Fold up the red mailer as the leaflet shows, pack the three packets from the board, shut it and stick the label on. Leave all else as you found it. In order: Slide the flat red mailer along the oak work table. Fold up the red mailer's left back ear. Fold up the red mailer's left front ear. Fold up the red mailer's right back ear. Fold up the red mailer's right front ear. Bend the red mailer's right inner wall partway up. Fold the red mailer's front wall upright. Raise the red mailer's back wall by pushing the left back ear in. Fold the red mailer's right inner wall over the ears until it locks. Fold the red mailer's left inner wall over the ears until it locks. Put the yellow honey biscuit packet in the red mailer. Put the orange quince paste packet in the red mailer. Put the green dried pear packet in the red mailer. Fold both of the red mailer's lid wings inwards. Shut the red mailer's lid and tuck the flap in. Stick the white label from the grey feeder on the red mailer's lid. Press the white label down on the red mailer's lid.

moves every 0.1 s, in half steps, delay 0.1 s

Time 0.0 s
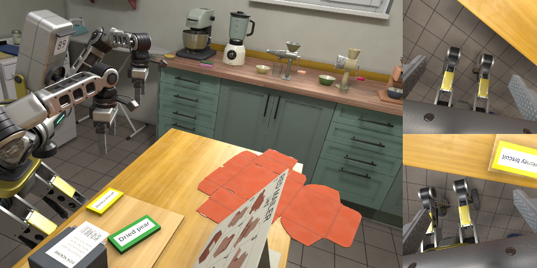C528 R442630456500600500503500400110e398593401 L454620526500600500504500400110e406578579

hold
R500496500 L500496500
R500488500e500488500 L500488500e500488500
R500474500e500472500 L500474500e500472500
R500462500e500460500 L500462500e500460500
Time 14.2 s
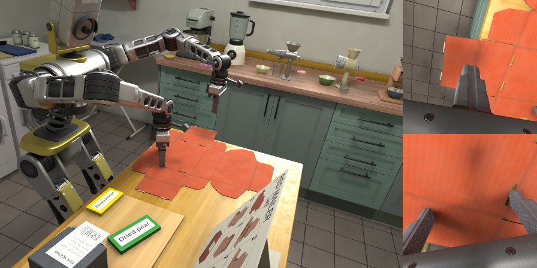C528 R479666498502600500517500401100e444580442 L530637552500600500465500406000e477575600

R467520509501496504500
hold
R487518502
hold
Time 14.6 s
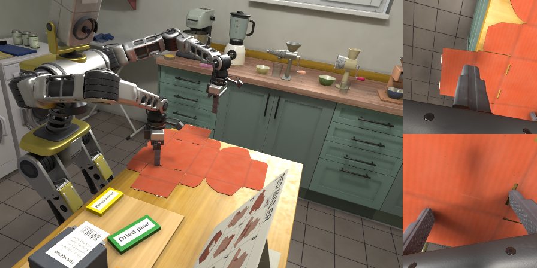C528 R475666499502600500519500402100e444579442 L530637552500600500465500406000e477575600

hold
R494522500 L503514497
R498526499 L505530493500498500500
R500526500 L508556490500496500500
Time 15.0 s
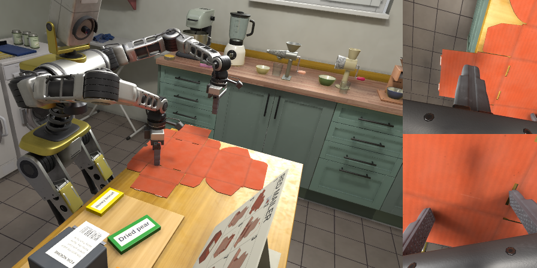C528 R475667499501600500519500402100e444579442 L530639552500600500465500406000e477575600

L511580487500496500500
L514596486500496500500
L512596485500494500500
L509576488e513532477
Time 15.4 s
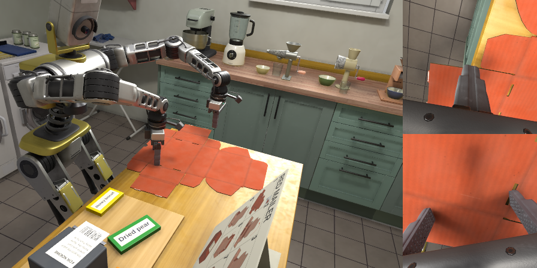C528 R475667499501600500519500402100e444579442 L532656549500600500468500405000e480582597

L506556489
L503538492
L499526491
L500512489
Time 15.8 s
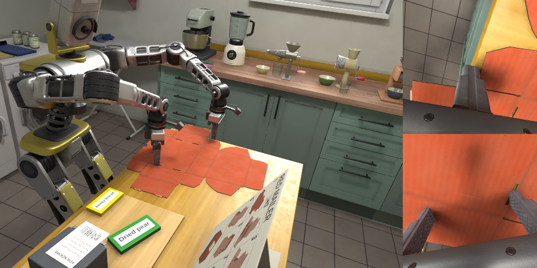C528 R475667499500600500519500402100e444580443 L532667547500600500469500405000e482588593

L498506487
L498498487
L498490489
L498478489
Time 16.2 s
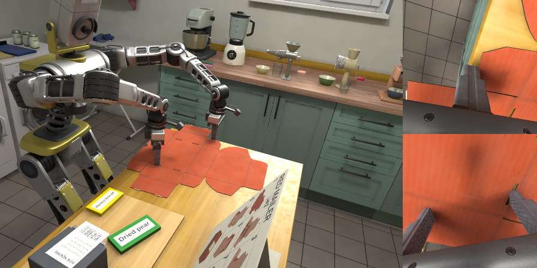C528 R475667499500600500519500402100e444580442 L532667546500600500470501405000e483589592

L497470486
L494464481
L494462476
L491464467
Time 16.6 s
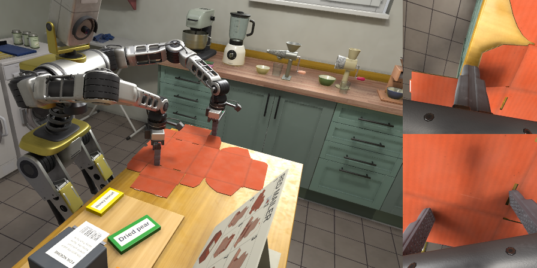C528 R475667499500600500519500402100e444580442 L532660544501600501470501405000e482586592

L489468460
L483476452497500503500
L482488445492500504500
L480506438480502508500
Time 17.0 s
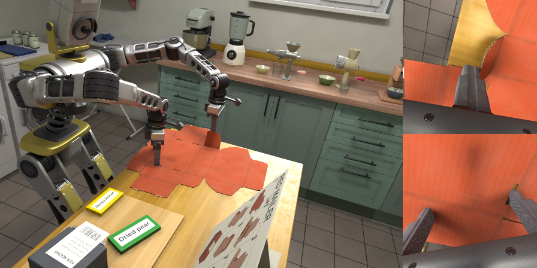C528 R475667499501600500519500402100e444580442 L529653536500600499470500405000e482582589

L484514439468500512500e503518503
L486528444464500512500
L486540450464500511500
L490546462473500509500
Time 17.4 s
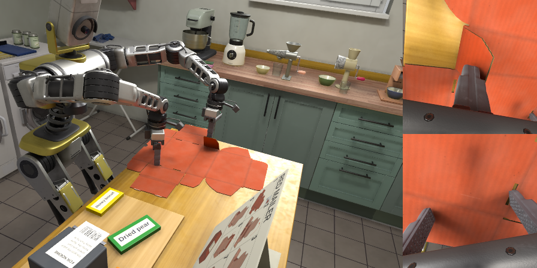C528 R475667499501600500519500402100e444580442 L525657524493597478470477407000e483586588

L493544472485500507500
L497536480492500504500
L500528489
L502516494
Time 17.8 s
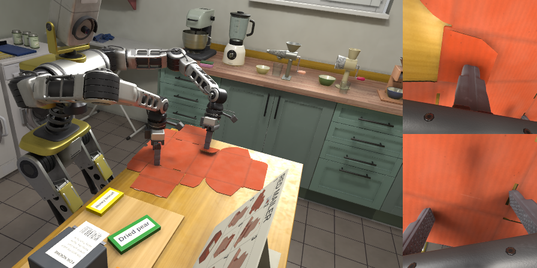C528 R475667499500600500519500402100e444579442 L523664519489594467472466411000e484594589

L501508498
L502494501507500498500
L504476506514500497500
L505452508522500493500
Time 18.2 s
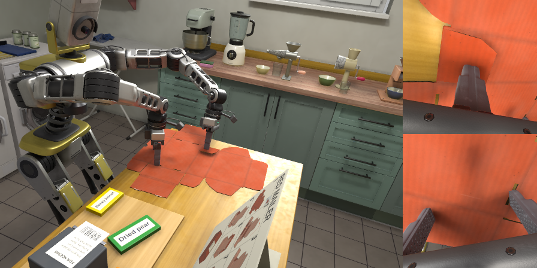C528 R475667499500600500519500402100e444580442 L523664519490595470471469409000e484593588

L505438515529500489500
L497432526536500488500
L484440545538500490500e484430492
L465470573525500494500
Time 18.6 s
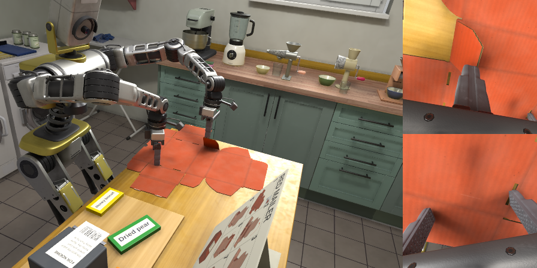C528 R475667499500600500519500402100e444580443 L523650523498600492470492405000e482582584

L450500597
L440518608
L433522603
L424534587e461520607
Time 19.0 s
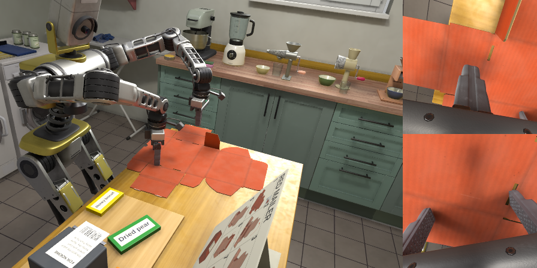C528 R475667499500600500519500402100e444579442 L511650544500600500470500405000e477574600

L416546574e462532595
L414552561e463546585
L420548550
L440536536
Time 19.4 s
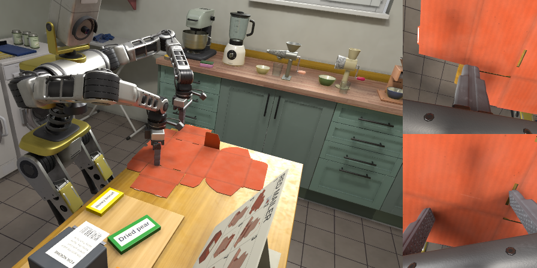C528 R475667499500600500519500402100e444580442 L493659559500600500470500405000e469581621

L462524522e480520531
L483512511e489514517
Le498508506
hold
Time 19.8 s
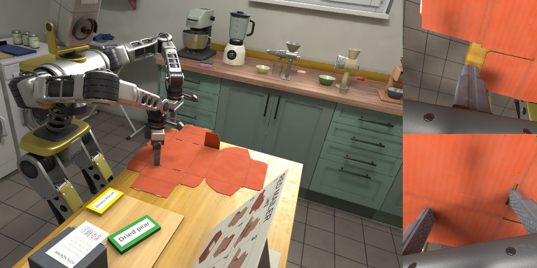C528 R475667499500600500519500402100e444580442 L485663563500600500470500405000e464586628

hold
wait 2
L504504499
hold
hold
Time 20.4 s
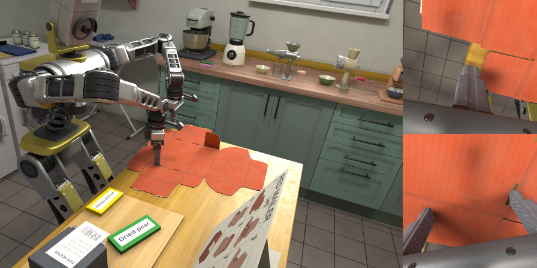C528 R475667499500600500519500402100e444579443 L486663563500600500470500405000e464586628

hold
L503514499
L503526497
R500526500 L504528495
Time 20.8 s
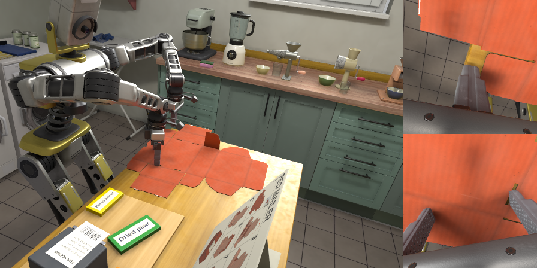C528 R475667499500600500519500402100e444579443 L486665563500600500470500405000e465586628

L502522490
L500512487
L497506484
L497500484
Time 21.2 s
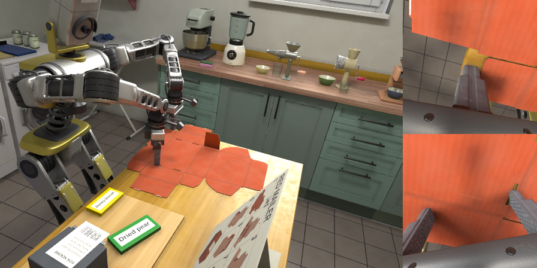C528 R475667499500600500519500402100e444579442 L486667562500600501470501405000e467587626

L500492489
L500478489
R500526500500500500500 L498468487
L496464482
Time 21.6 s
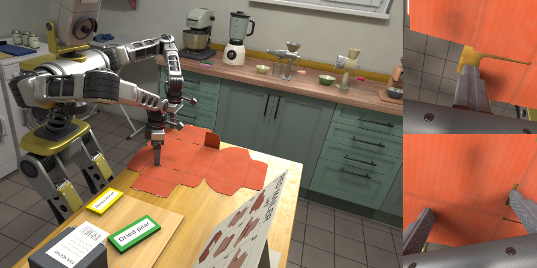C528 R475667499500600500519500402100e444579442 L485664560500600501470501405000e467586625

L495462477
L493464468
L491468461e511476476
L487476453496500501500e514478473
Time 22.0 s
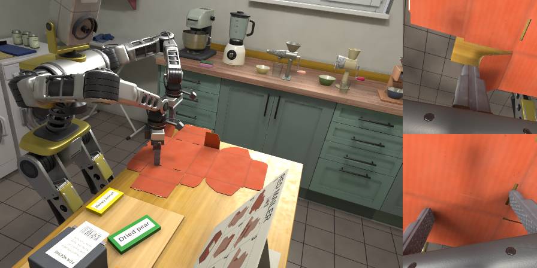C528 R475667499501600500519500402100e444579442 L484656556500600501470501405000e468583624

L486488444490500503500e516488472
L483506436478502507500e512506483
L483522436469502510500
L484528443462500512500
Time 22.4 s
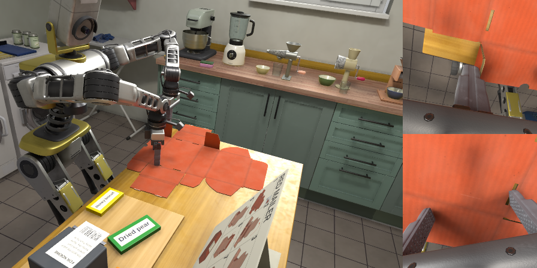C528 R475667499501600500519500402100e444580443 L480654545497600491469491405000e471580618

L486538450464500512500
L491542461473500509500
L493542472483500505500
L498536482
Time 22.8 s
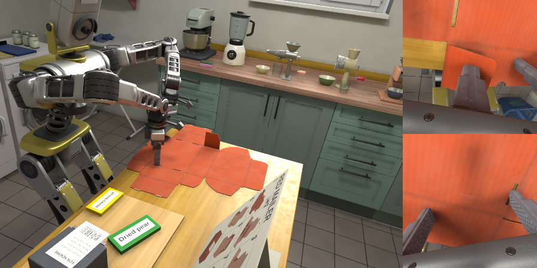C528 R475667499501600500519500402100e444580442 L477661535490595469471468410000e471588620

L499528491497500501500
hold
R500524500 L501508498
R500508500 L502494501507500498500
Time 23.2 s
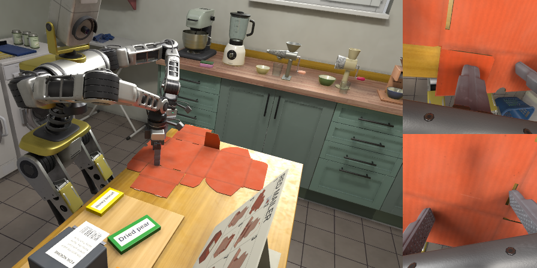C528 R475667499501600500519500402100e444580442 L477665534490594467471466411000e472591619

R502490494501500503484 L503476503514500497500e507470481
R516468472500508500500 L505450508524500494500
R537452443501518498460 L507434511531500490514
R555470418500526500500e476490461 L518432502536500488500
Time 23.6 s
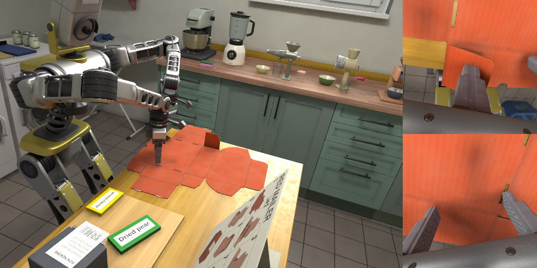C528 R477662495500600500515500401069e443578441 L478658535493598480470479407003e473585616

R568496401500532500474e482506466 L532440488536500489530
R570510394500536500500e487518470 L551466471524500494500
R569514391500536500478 L564494459510500497529
R569512397500532500500 L569510455
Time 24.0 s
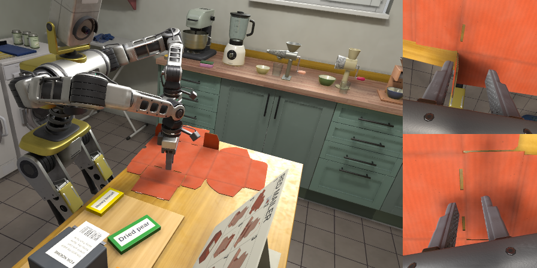C528 R491661474500600500490500400017e439579433 L486647531500600500469500405059e477575602

R561510407498530499491 L572514454500500500527
R546508432498522499500 L567520456e515516446
R529506455498514499500 L559530462
R514502479 L539544476
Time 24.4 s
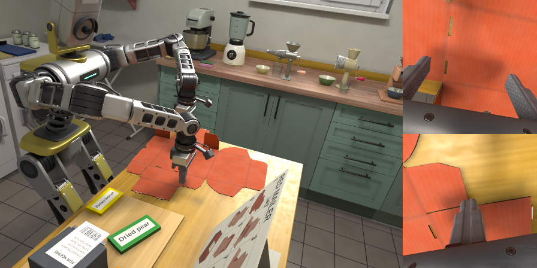C528 R503663456499600500471500404000e439585431 L500651521499600501469500405100e481578590

R504502495501502498500 L516556491
L503560499
L500556500
L500544500
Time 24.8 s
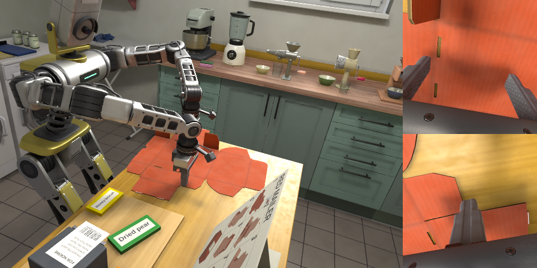C528 R504663455500600500470501405000e439586431 L504662519499600501469500405100e483585585

L499532502
L499524502
L499528502500500500500
hold
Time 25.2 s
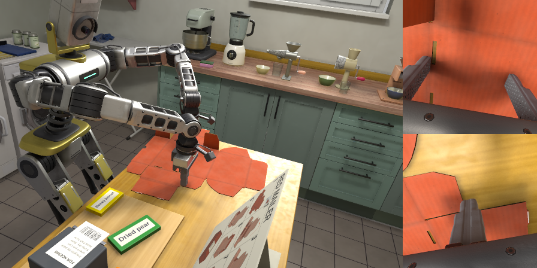C528 R503662455501600500470501405000e439586431 L504666519500600500469500405100e483588584

hold
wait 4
R507502498
hold
R504504499
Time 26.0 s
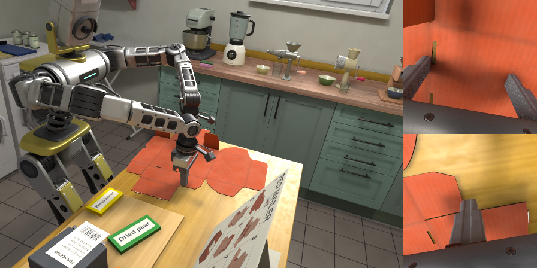C528 R504663455501600500470500405000e439586431 L504667519501600500469500405100e483588584

hold
hold
hold
R508504490499498502500 L500528500
R513510481499494502500
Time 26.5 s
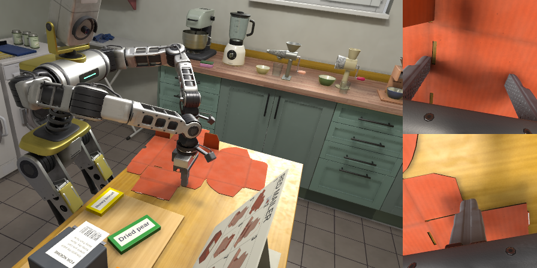C528 R504663455501600500470500405000e439586431 L504667519500600500469500405100e483588584

R512520483 L503528499
R507528492500498500500
R506526502
R508516507
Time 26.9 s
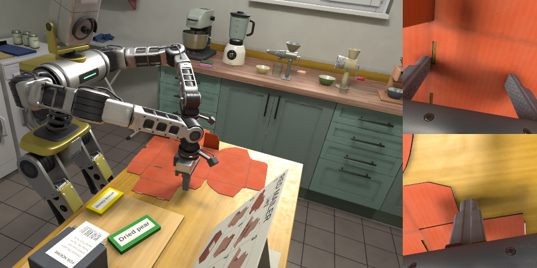C528 R505666452500600500472500404000e440589432 L504666519500600500469500405100e483588584

R507508511
R507506515
R508500513
R505490508
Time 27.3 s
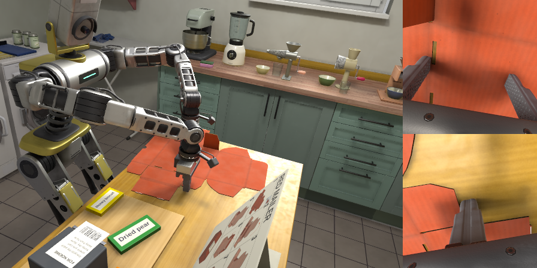C528 R506667454500600500472500404000e441590433 L504667519500600500469500405100e483588584

R504478506
R505470510
R507466515
R509464522
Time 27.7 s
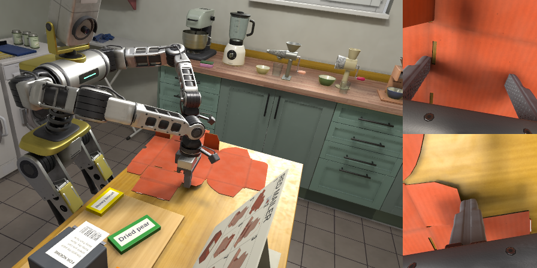C528 R506663455500600499472499404000e441588433 L504667519500600500469500405100e484588584

R513464530
R514468539e510478525
R515476548504498499500
R516488555507498498500
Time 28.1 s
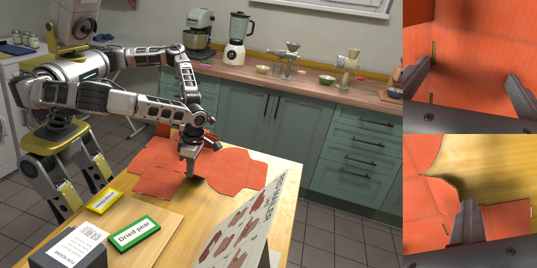C528 R508655459500600499472499404000e442584436 L504667519500600500470500405100e483588584

R519504558518500496500
R521514561532500493500
R520530556538500490500
R518542549536500489500
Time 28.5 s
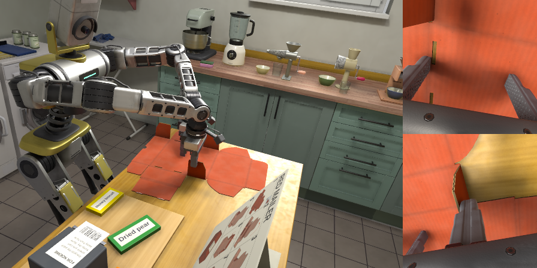C528 R511654472503599512473513405000e444586439 L504667519500600500470500405100e483588584

R514546537526500492500
R511544527517500495500
R508536518
R505528508503500499500
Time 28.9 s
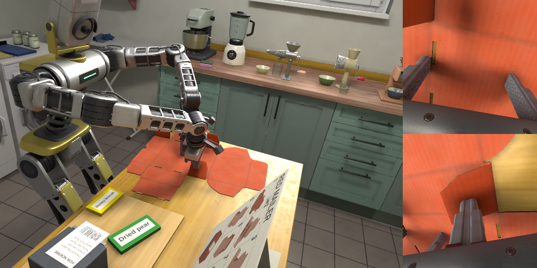C528 R514662481509594532474533409000e444594437 L504667519500600500470500405100e484588584

R505516504502500501500
R504508501499500502500
R503494497495500502500
R500478494488500504500
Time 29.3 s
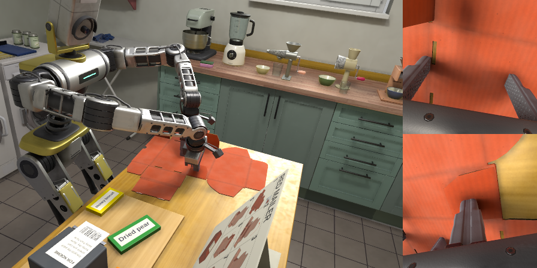C528 R514665482509594533475534409000e444596437 L504667519500600500470500405100e484588584

R500454489476500506500
R497438486469500510500
R484432479464500511500e503432533
R463440472464500511500
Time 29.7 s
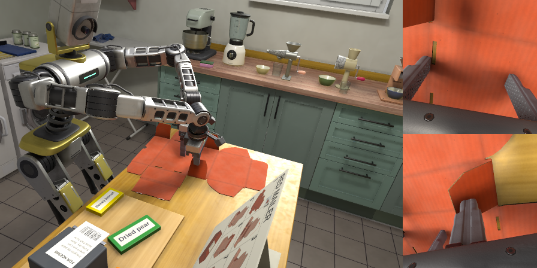C528 R513656480505598518474518405000e446588442 L504667519500600500470500405100e484588584

R432470458476500508500
R405502446
R391518444
R390524452
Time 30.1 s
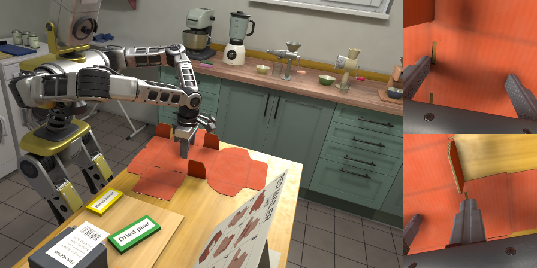C528 R499648472500600500473500404000e439576436 L504667519500600500470500405100e483588584

R388536468e433482433
R388546485e442490447
R394550498e455506458
R405548504e462528459
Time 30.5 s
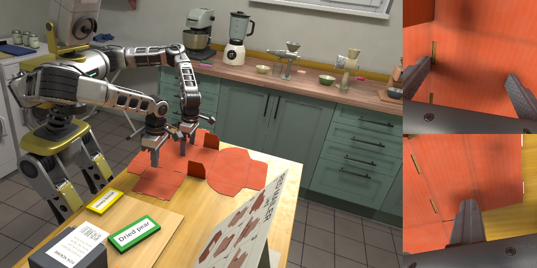C528 R474655465501600500473500404000e425572420 L504667519500600500470500405100e484588584

R430538505e473528469
R457524501e483516481
R480512501
R496506501
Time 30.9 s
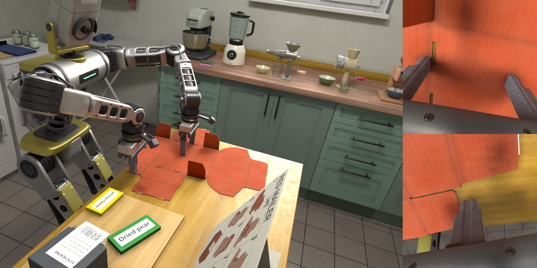C528 R458662465501600500473500404000e419577414 L504667519500600500470500405100e483588584

hold
hold
R505514498
R505524498 L503528499
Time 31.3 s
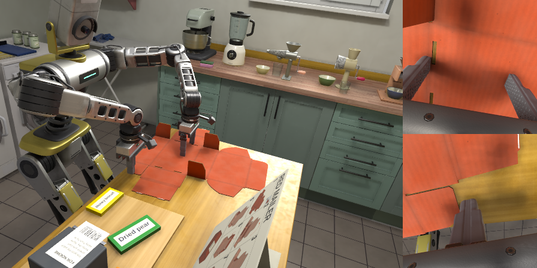C528 R457663466500600500473500404000e418577413 L504667519500600500470500405100e484588584

R506528502
R508524507
R509514512
R509506516
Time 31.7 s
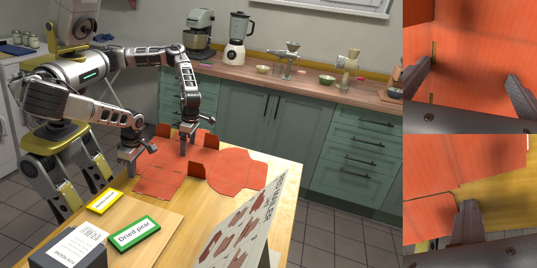C528 R458667466500600500473500404000e421579414 L504667519500600500470500405100e484588583

R509500516
R505490508
R506478506
R507470509
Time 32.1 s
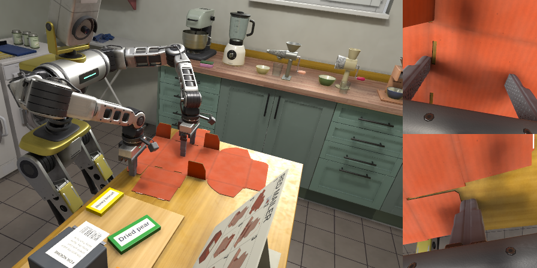C528 R458666468500600500473500404000e422579415 L504666519500600500469500405100e484588583

R509464516
R510462520
R513464528
R514468537
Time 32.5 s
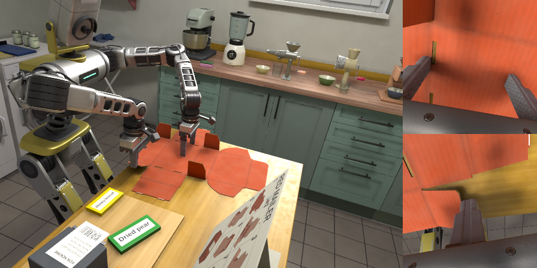C528 R459658470500600500473499404000e422576416 L504667519500600500469500405100e484588583

R517474547e522480527
R519484554507500498500e524486528
R520500556519500494500e514506509
R519514558533500491500e503528491
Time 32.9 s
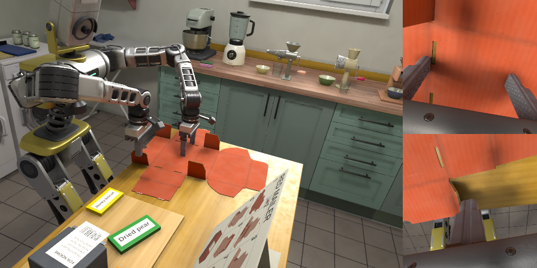C528 R462653480501600503473503404000e426572421 L504667519500600500469500405100e484588583

R518528555538500490500
R518538551536500489500
R514544539528500493500
R511544527518500496500
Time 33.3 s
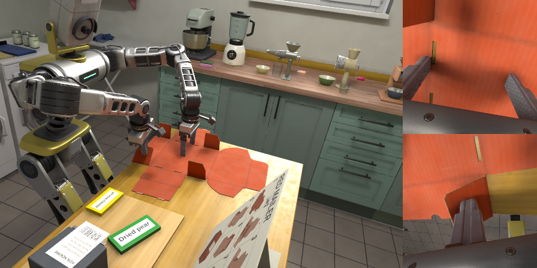C528 R465659492508596528474529408000e427579419 L504667519500600500469500405100e484588583

R509538516
R505528508
R503516503
R504508501
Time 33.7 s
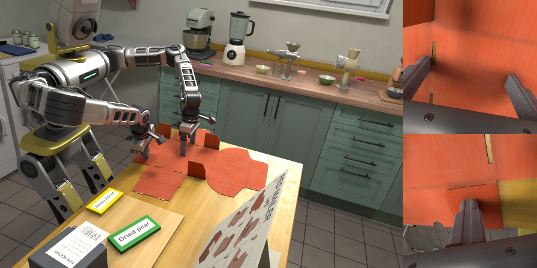C528 R466665495510594533474534410000e429585419 L504667519500600500469500405100e484588583

R503494499495498502500
R502476494485498505500
R502452490476500506500e511450527
R501438485471502509500e511436536
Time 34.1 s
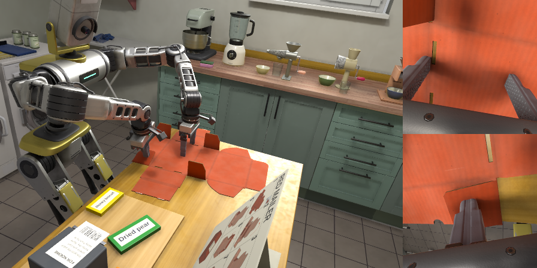C528 R466661494507596526474527407000e430583420 L504667519500600500469500405100e484588583

R502432471464500511500
R505436451462500512500
R513464417476500508500
R517494389
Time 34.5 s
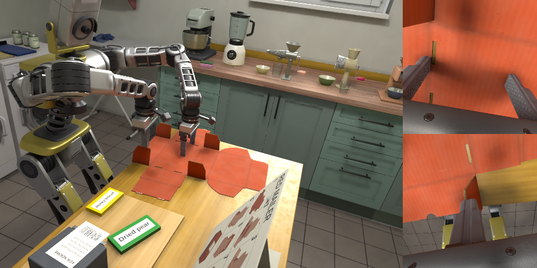C528 R466647486501600501473502404000e431570427 L504667519500600500469500405100e484588583

R518510375e440518436
R521516378
R527530384
R530548387
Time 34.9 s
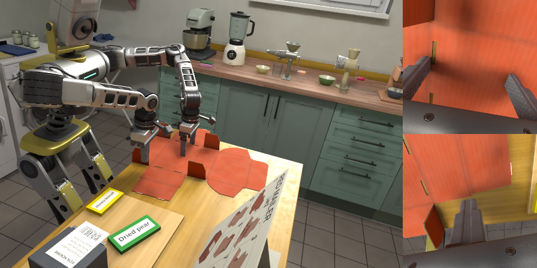C528 R470649460500600501473501404000e419573416 L504667519500600500469500405100e484588583

R532558399
R530558411e494530487
R524544434
R517528459
